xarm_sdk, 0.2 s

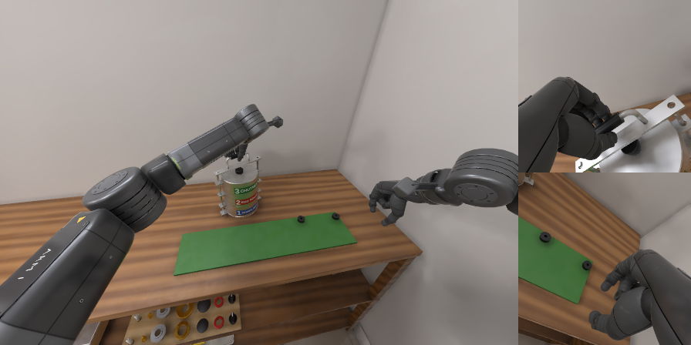R 440 -329 202, 0 0 -100, 100 9 0, 17, tips 15 25 124, 15 71 126, 6 43 75, -10 40 66, -21 39 59. L 686 70 253, 22 10 -97, -84 -49 -24, 8, tips 14 -35 125, 21 -58 125, 4 -57 126, -12 -61 121, -28 -54 110. Base. Head -1 29. Camera 118 -4 552, 84 -1 -55, -1 -100 0
right.set_servo_cartesian([439.8, -329.3, 201.8, 179.8, -0.1, 95.1])
right.set_gripper_position(154)
right.move_thumb(15.2, 24.7, 124.4)
right.move_index(15.0, 71.0, 125.6)
right.move_middle(6.1, 43.2, 74.6)
right.move_ring(-9.7, 40.0, 65.7)
right.move_little(-21.5, 39.3, 59.2)
left.set_servo_cartesian([686.4, 69.7, 252.9, -166.2, -1.4, -59.8])
left.set_gripper_position(68)
left.move_thumb(14.4, -34.6, 124.7)
left.move_index(20.9, -57.9, 125.4)
left.move_middle(4.1, -56.6, 126.1)
left.move_ring(-12.3, -61.1, 121.4)
left.move_little(-28.1, -53.7, 109.6)
base.move(0.0, 0.0, 0.0)
head.move(-0.5, 29.4)

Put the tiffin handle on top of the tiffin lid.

right.set_servo_cartesian([439.8, -328.7, 202.1, 179.8, -0.1, 95.1])
right.set_gripper_position(148)
right.move_thumb(15.3, 24.7, 124.4)
right.move_index(14.9, 69.9, 125.5)
right.move_middle(6.6, 43.3, 75.1)
right.move_ring(-9.7, 40.1, 65.5)
right.move_little(-21.3, 39.3, 59.3)
left.set_servo_cartesian([686.6, 69.8, 252.7, -166.2, -0.9, -60.0])
left.set_gripper_position(40)
left.move_thumb(15.4, -36.6, 123.7)
left.move_index(20.8, -57.0, 125.1)
left.move_middle(4.2, -55.7, 125.7)
left.move_ring(-12.3, -61.0, 121.4)
left.move_little(-28.0, -53.7, 109.6)
base.move(0.0, 0.2, 0.0)
